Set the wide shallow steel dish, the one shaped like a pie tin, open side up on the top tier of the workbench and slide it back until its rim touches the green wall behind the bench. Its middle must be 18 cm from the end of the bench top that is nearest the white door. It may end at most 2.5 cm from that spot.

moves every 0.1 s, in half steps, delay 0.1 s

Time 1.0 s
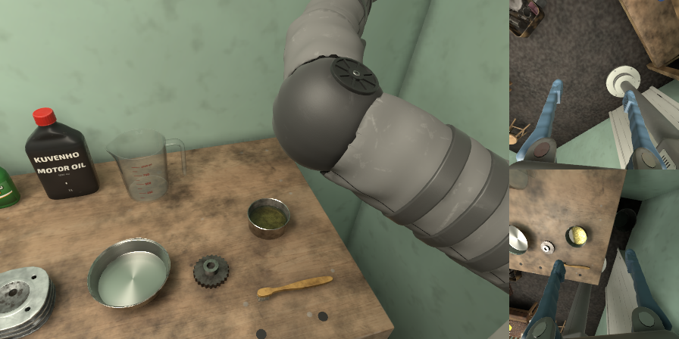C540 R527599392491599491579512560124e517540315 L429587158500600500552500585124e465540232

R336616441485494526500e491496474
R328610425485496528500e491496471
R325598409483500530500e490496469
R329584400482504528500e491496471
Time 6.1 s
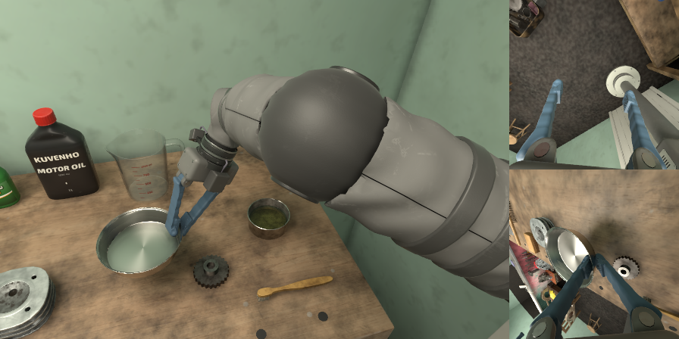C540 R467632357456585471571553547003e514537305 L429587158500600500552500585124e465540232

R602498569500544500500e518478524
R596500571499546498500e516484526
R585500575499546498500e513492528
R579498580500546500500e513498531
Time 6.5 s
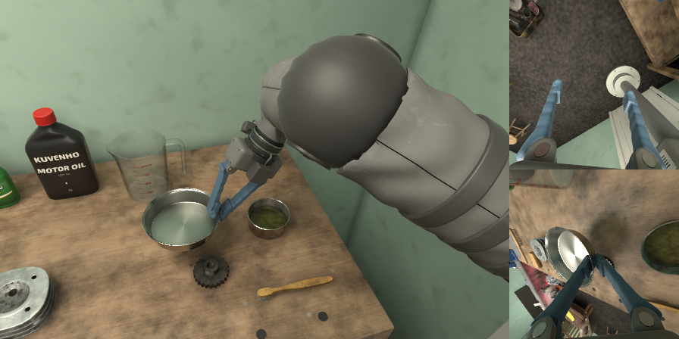C540 R487632370449585484581553525003e518532311 L429587158500600500552500585124e465540232

R569498583500546500500e510504531
R560498588500548500500e508510532
R550498591500546500500e506516532
R542500595501546502500e503522531
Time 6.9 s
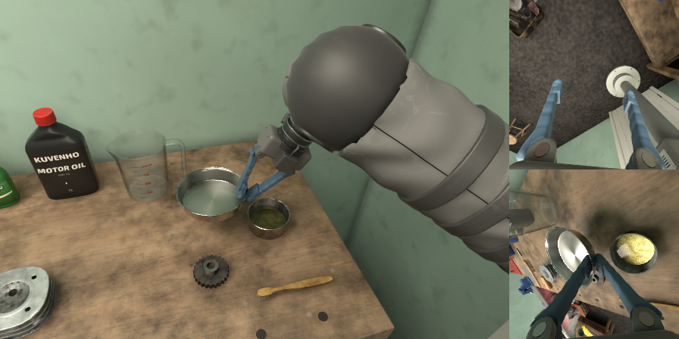C540 R499632385447585498585553501003e520534316 L429587158500600500552500585124e465540232

R531502597501546502500e502530530
R522508599501548502500e497538528
R514526598501546502500e494552531
R507546596501544502500e493566532
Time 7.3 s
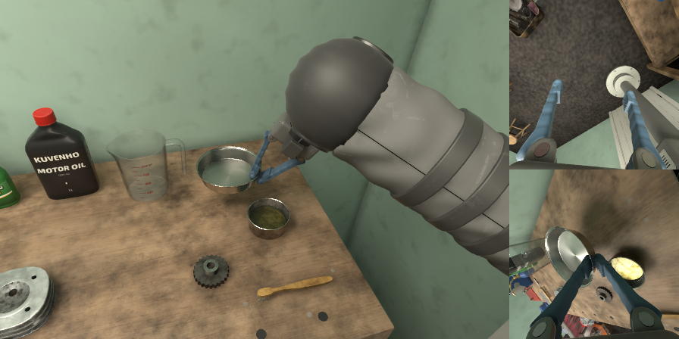C540 R504633400449585511583553481003e520538321 L429587158500600500552500585124e465540232

R499564584501534502500e495574535
R495570569501524502500e498572535
R491566555501514502500e504564533
R487554547e508552532
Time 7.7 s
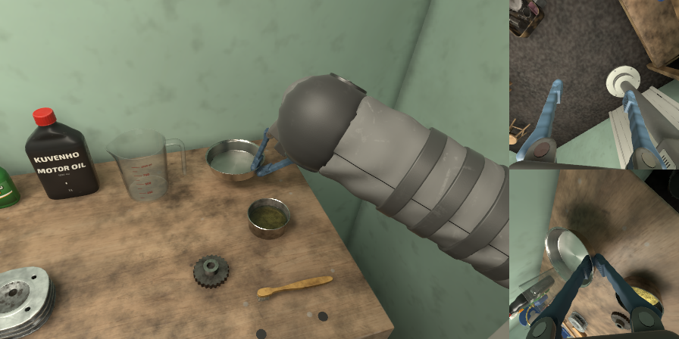C540 R505642415453585522577552463003e519550327 L429587158500600500552500585124e465540232

R483534548e513542534
R481516555e518532537
R482502557e521526537
R483500551e520522533
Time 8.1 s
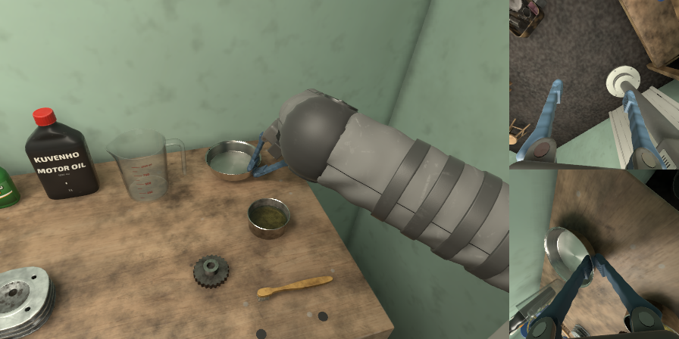C540 R502649425453585523575552460004e522560335 L429587158500600500552500585124e465540232

R488500533e514514520
Re505506509
hold
R500498500501500502500
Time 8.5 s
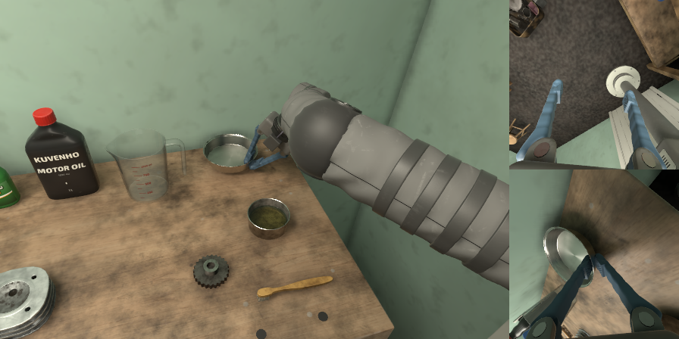C540 R500650430453585524575553461003e524562338 L429587158500600500552500585124e465540232

hold
R500498500
R498498504501500502500
R496498508
R496498511
R496498511
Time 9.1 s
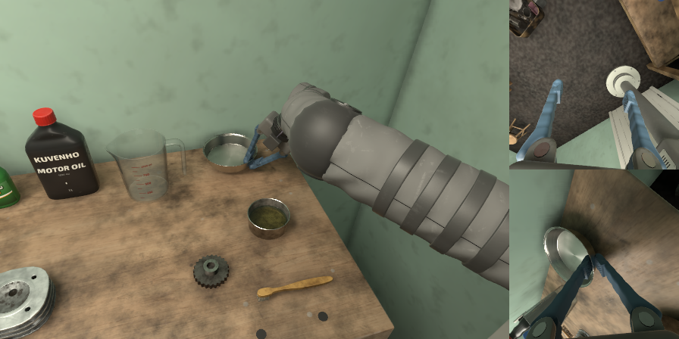C540 R500650431453585524575553461003e524562338 L429587158500600500552500585124e465540232

R498498510
R498498510
R498498510
R496498511
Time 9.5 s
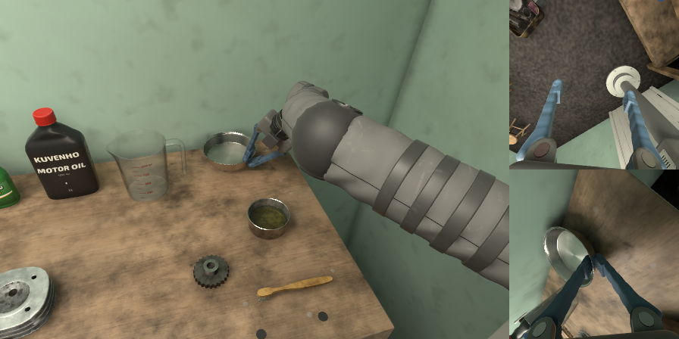C540 R499650433453585524575553461003e526563340 L429587158500600500552500585124e465540232

R495498512
R499498498
hold
hold
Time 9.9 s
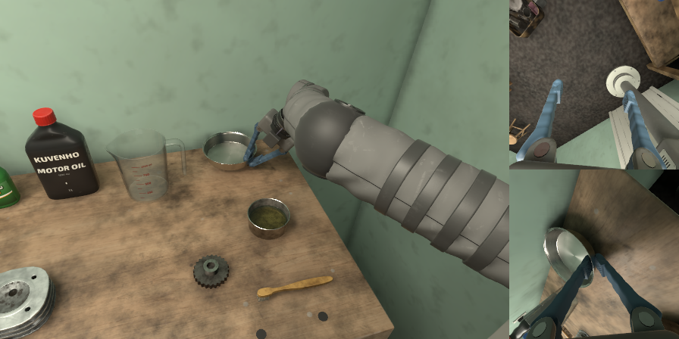C540 R500650433453585523576552462003e526564340 L429587158500600500552500585124e465540232

hold
hold
hold
R498498501500500500521
R498498504500500500529
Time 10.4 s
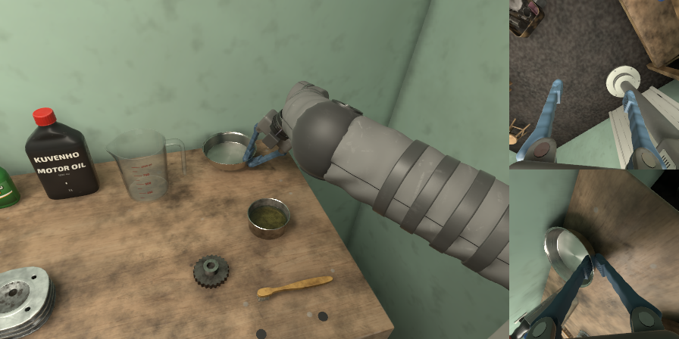C540 R499650433453585524575553461003e525563339 L429587158500600500552500585124e465540232

hold
hold
hold
R502498499
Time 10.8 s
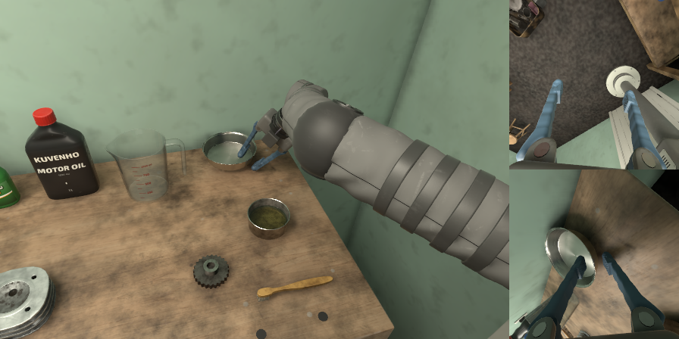C540 R499649433453585524575553461035e526564340 L429587158500600500552500585124e465540232

R505484496
R511464494500500500540
R518436490500500500540
R525416487500500500540
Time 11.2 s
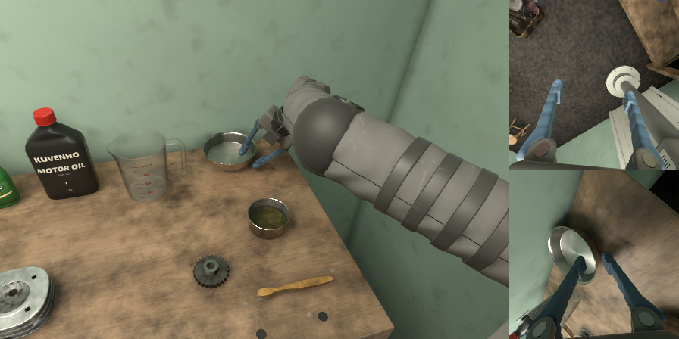C540 R501644432453585524575553461035e525560338 L429587158500600500552500585124e465540232

R527400485500500500540
R527398485500500500540e503424479
R524408488500500500540
R518426490500500500540
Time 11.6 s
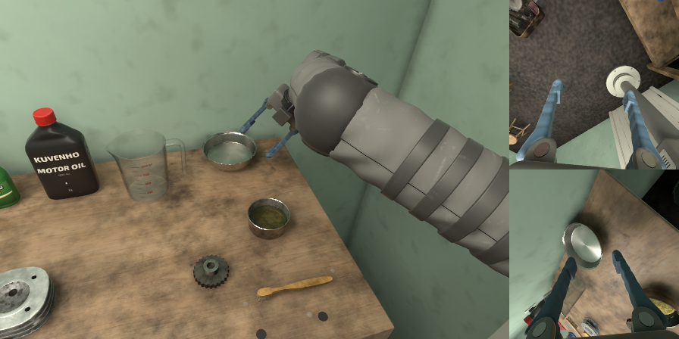C540 R505629430453584525575554461075e525551335 L429587158500600500552500585124e465540232

R511456494499500498540
R505480496499500498536
hold
hold
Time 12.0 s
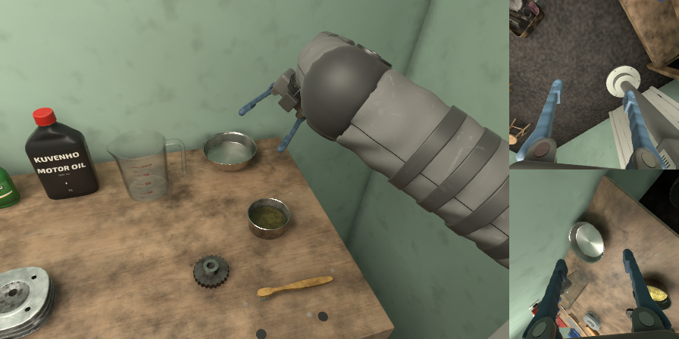C540 R507621429453585525575553461124e525544333 L429587158500600500552500585124e465540232

hold
hold
hold
hold
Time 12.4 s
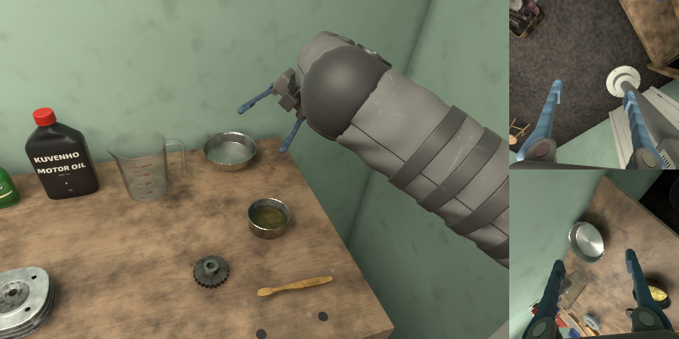C540 R507621429453585525575553461124e525544333 L429587158500600500552500585124e465540232

hold
hold
hold
hold
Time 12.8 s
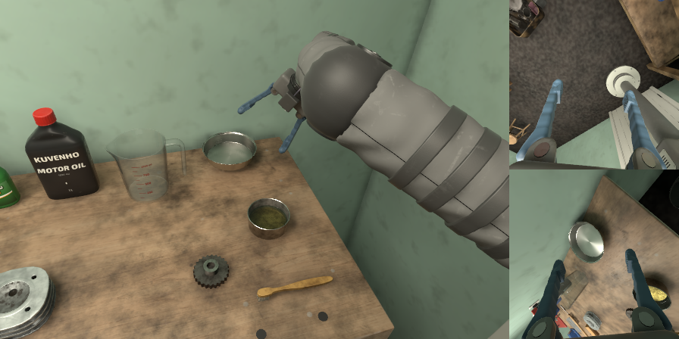C540 R507621429453585525575553461124e525544333 L429587158500600500552500585124e465540232

done
